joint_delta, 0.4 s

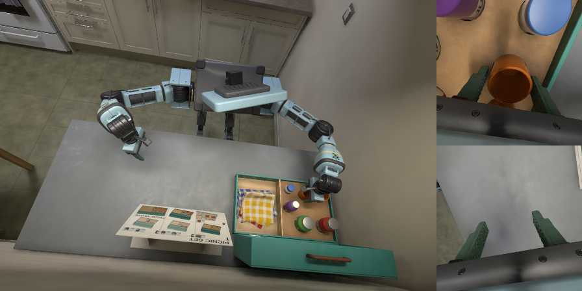R joints 138 71 -66 101 -67 113 -41, 460 -388 184, 3 24 -97, 99 -16 -1, 72. L joints 137 52 -87 69 -89 102 -79, 616 434 73, -1 1 -100, -99 12 1, 66. Torso joints 223. Base. Camera 859 -172 1111, -43 12 -90, 1 99 13

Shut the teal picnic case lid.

L506498502497501507497504 B500500500
